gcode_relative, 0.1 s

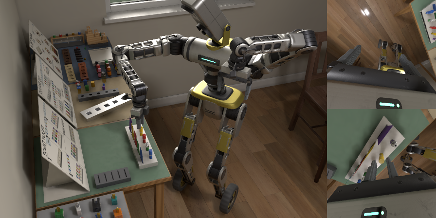R 427 -200 896, 0 0 -100, -98 -21 0, 28. L 338 222 1190, 0 0 -100, 0 -100 0, 110. Base. Camera 1532 627 2015, -68 -43 -60, -53 85 0

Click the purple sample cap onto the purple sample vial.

T1 G91 G1 X-7.9 Y-14.6 Z13.8 A0.0 B-0.1 C-3.3 S27.7
